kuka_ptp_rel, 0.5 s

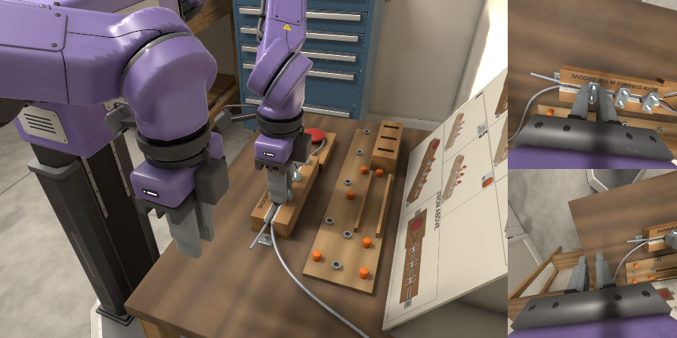R joints 160 53 25 121 -34 -87 68, 417 -277 143, 0 0 -100, 1 100 0, 18. L joints 122 -1 55 91 -33 -71 93, 439 -61 51, 0 0 -100, -3 100 0, 19. Torso joints 706. Base. Camera 623 -520 472, -36 71 -60, 91 42 -5

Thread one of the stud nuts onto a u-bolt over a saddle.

R: PTP_REL {A1 0.11, A2 0.05, A3 -0.04, A4 0.10, A5 -0.01, A6 -0.02, A7 0.06}
L: PTP_REL {A1 0.61, A2 0.18, A3 0.34, A4 0.06, A5 0.73, A6 -0.63, A7 0.04}
L: GRIP(29.9)
